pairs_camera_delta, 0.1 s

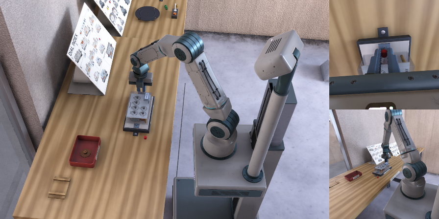R -115 -84 1970, -1 66 75, 100 8 -6, 12. Base. Camera 1489, 2 -66 -75

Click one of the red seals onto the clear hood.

position x=+0 y=+1 z=+2 grip=-12 | base forward=+0 left=+0 turn_left=+0.0
